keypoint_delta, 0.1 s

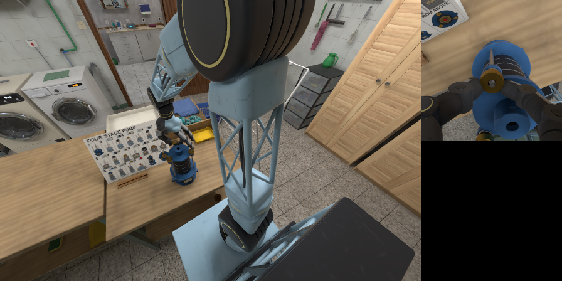R -197 564 511, 1 100 -1, 100 -1 -1, 19, tips 0 -22 175, 30 95 176, 0 20 177, -30 100 175. Base. Camera 1631, 0 73 68, 100 0 0

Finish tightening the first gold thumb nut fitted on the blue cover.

R500499506494500503503500499t500499500i500501500m500501500r500499500
